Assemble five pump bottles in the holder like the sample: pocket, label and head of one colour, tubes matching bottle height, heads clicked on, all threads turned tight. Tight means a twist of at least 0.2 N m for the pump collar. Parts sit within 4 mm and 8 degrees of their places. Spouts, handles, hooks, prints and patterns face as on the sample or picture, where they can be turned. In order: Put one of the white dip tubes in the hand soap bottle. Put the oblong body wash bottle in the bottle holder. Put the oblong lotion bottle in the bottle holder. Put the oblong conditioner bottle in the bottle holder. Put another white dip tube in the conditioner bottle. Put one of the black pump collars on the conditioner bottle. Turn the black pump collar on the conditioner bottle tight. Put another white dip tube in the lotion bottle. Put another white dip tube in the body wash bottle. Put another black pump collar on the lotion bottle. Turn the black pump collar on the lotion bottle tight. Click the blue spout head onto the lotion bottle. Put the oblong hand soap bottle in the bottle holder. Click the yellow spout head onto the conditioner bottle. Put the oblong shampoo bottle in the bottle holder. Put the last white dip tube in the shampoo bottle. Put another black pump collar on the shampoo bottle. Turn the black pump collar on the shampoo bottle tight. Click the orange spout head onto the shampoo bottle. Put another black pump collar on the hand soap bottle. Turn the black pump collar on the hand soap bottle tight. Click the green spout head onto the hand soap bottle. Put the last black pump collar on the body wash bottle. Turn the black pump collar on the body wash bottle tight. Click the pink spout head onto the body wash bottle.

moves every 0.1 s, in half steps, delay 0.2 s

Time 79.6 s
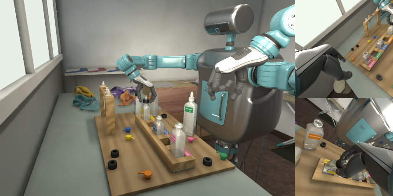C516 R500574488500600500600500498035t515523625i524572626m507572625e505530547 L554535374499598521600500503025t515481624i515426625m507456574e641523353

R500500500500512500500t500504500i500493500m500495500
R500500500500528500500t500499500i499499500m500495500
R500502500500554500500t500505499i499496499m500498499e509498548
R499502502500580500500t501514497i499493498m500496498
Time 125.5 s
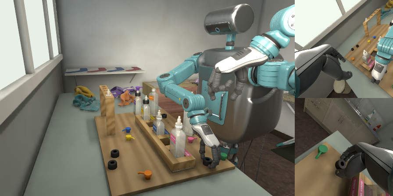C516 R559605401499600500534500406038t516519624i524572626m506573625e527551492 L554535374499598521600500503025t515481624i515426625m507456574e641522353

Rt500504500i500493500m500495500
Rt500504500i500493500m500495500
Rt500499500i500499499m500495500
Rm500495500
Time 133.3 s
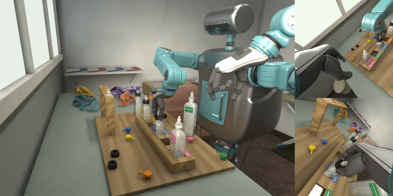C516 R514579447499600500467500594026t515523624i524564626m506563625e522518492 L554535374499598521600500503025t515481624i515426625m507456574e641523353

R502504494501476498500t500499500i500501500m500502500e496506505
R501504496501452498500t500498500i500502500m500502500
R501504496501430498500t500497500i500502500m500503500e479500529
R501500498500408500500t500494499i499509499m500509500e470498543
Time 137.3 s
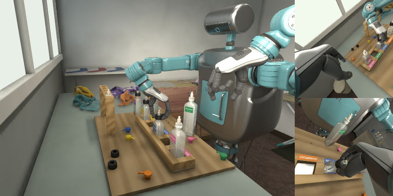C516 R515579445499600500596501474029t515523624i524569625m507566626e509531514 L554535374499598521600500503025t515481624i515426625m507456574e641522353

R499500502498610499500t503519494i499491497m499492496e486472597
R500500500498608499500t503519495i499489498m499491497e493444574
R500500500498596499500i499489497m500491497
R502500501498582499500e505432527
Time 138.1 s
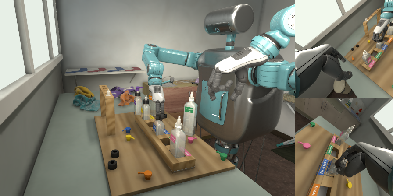C516 R515579446500600501497501400025t514526624i524567625m506564625e506515539 L554535374499598521600500503025t515481624i515426625m507456574e641523353

R498502499498596499500
R499502497500608500500
R499500497500614500500e510504410
R501502498500616500500
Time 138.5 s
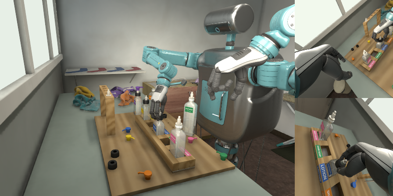C516 R515580446500600500438500422025t514526624i524567625m506564625e506517536 L554535374499598521600500503025t515481624i515426625m507456574e641522353

R500502500502616501500e525510397
R500502500502616501500e533506399
R500502500502616501500e536510409
R502502501502616501500
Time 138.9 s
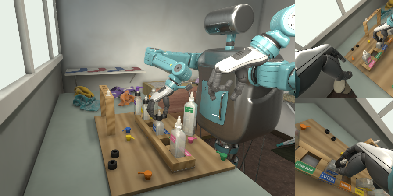C516 R515579446501600499400501492025t514526624i524567625m506564625e509519516 L554535374499598521600500503025t515481624i515426625m507456574e641523353

R501504503503614499500e538518426
R501504503503612499500e541492436
R502502501502602501500e539480448
R503502499502584501500t505519495m500493498e532490458
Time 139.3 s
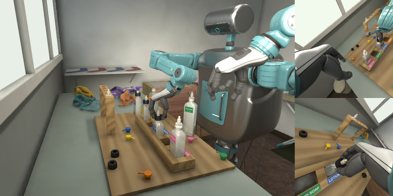C516 R515580446500600499426501567025t514526624i524567625m506564625e516522500 L554535374499598521600500503025t515481624i515426625m507456574e641523353

R502500501501550498500
R500500500501518498500
hold
hold
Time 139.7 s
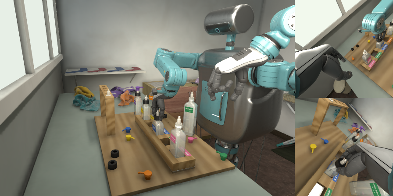C516 R515580446500600500467500594025t515526624i524568625m506564625e522519492 L554535374499598521600500503025t515481624i515426625m507456574e641523353

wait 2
R501500498500498500500t502514496i498491498m500495498
R501500498500496500500t500505499i499497499m500498499
R501500498500488500500t500499500i500501500m500501500
R498502499500476500500t500499500m500501500
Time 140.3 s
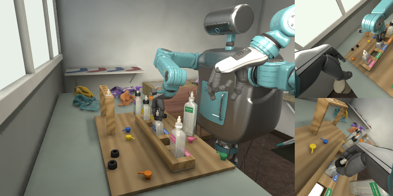C516 R515580446500600500466500594025t516526624i524568625m506564625e522519491 L554535374499598521600500503025t515481624i515426625m507456574e641523353

R498502499500454500500t500498500i500502500m500502500e488496517
R500500500500434500500t500498500i500502500m500503500e479500529
R500500500500412500500t500494500i500506500m500508500e470500543
R500502500500398500500m500510500e464504555
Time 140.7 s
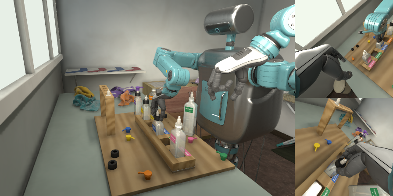C516 R515580446500600500449500586029t516524624i524570625m506566625e521519493 L554535374499598521600500503025t515481624i515426625m507456574e641523353

R500500500500392500500t499496500i500503500m500507500
R500500500500390500500e466474573
R500500500500390500500
R500500500500390500500
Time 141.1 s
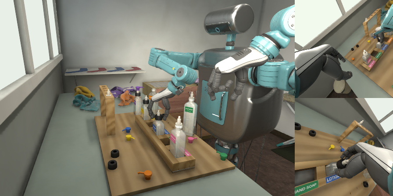C516 R515580445500600500406500534041t516519624i524575625m506575625e514518504 L554535374499598521600500503025t515481624i515426625m507456574e641522353

R499500502501390498500
R499500502501390498500
R499500502500392500500
R500500500500394500500e491500580
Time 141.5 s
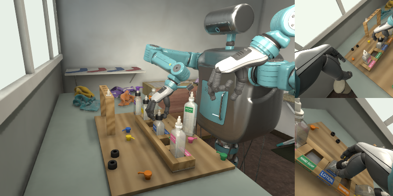C516 R515580445500600500410500456042t515519624i524575625m506575625e508515522 L554535374499598521600500503025t515481624i515426625m507456574e641522353

R500500500501402498500
R498500499499414497500
R496500499499422497500
R496500499500424500500
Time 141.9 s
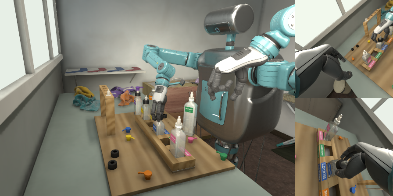C516 R515580446499600501466501406042t515519624i524575625m506575625e506515538 L554535374499598521600500503025t515481624i515426625m507456574e641523353

R499498497500424500500e495552496
R501500498500418500500e496584482
R499502502500404500500
R499502502500398500500
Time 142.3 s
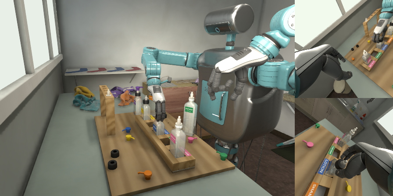C516 R515579445500600500520500402042t515519624i524575625m506575625e505521539 L554535374499598521600500503025t515481624i515426625m507456574e641522353

R501500498498406499500
R503500499500428500500
R502500501499462502500
R500500500499488502500
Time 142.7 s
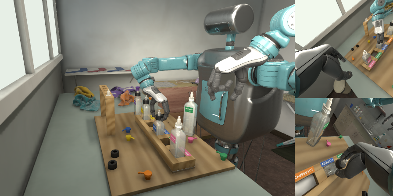C516 R515580446501600500577499436042t515519624i524575625m506575625e506533528 L554535374499598521600500503025t515481624i515426625m507456574e641522353

hold
hold
R500500500502502501500t500502500i500498500m500499500
R500500500502504501500t500505500i500495500m500496500
